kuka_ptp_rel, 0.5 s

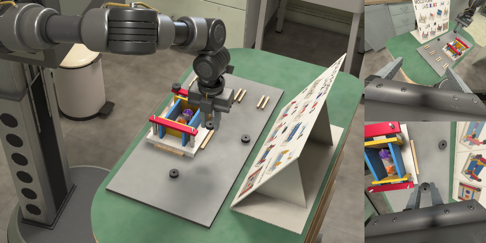R joints 110 16 -126 94 -58 16 -99, 558 -165 131, 1 0 -100, 100 -7 1, 24. L joints 50 74 -25 111 -67 21 -107, 511 370 294, 43 -68 -59, -85 -53 0, 110. Torso joints 807. Base. Camera 821 -1314 1246, -21 70 -68, 96 28 -1

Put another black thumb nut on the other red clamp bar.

R: PTP_REL {A1 6.09, A2 0.84, A3 -0.17, A4 22.12, A5 3.92, A6 -6.02, A7 -36.39}
R: GRIP(0.0)
L: PTP_REL {A1 0.09, A2 -0.08, A3 -0.05, A4 -0.06, A5 -0.09, A6 -0.04, A7 -0.02}
